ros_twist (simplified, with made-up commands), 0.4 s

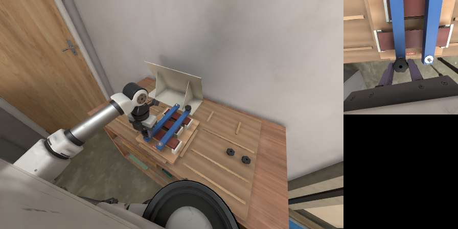R 505 240 137, 0 0 -100, -10 -99 0, 37. Base. Camera 246 25 590, 66 22 -72, 32 -95 0

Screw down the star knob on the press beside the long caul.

twist: {linear: {x: 0.000, y: 0.001, z: 0.002}, angular: {x: 0.00, y: 0.00, z: 0.08}}
gripper: {position: 0.048}
cmd_vel: {linear: {x: 0.000, y: 0.000}, angular: {z: 0.000}}
